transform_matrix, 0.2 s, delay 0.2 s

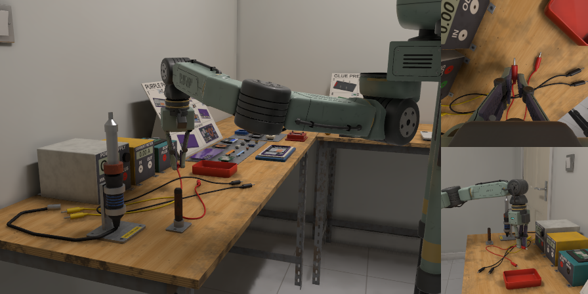R 741 92 837, 5 -6 -100, -77 -63 0, 11. Base. Camera 156 1048 1121, 42 -88 -21, -90 -43 0
matrix: 0.632 -0.773 0.045 0.741 -0.771 -0.634 -0.056 0.092 0.072 0.001 -0.997 0.837; gripper: 0.011
base: 0.000 0.000 0.000

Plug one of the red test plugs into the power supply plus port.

matrix: 0.984 -0.164 0.069 0.764 -0.164 -0.986 -0.011 0.152 0.070 0.000 -0.998 0.835; gripper: 0.000
